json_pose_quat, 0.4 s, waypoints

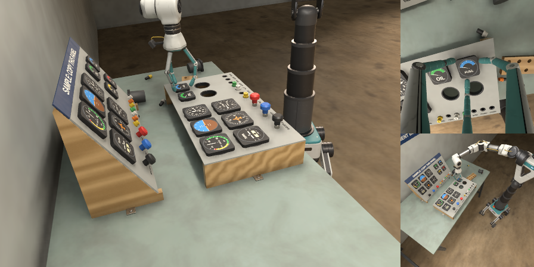R 452 -584 907, -2 1 -100, -90 44 2, 68, tips 0 -41 200, 35 20 200, -35 20 200. Base. Camera 1599 -413 1392, -85 -8 -53, -5 100 -8
{"arm": {"position": [0.452, -0.584, 0.907], "rotation": [0.005, 0.531, -0.847, -0.011], "gripper": 0.068, "thumb": [0.000, -0.041, 0.200], "index": [0.035, 0.020, 0.200], "middle": [-0.035, 0.020, 0.200]}, "base": [0.000, 0.000, 0.000]}

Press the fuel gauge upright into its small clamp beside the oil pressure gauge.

{"arm": {"position": [0.448, -0.582, 0.920], "rotation": [0.002, 0.531, -0.847, -0.002]}}
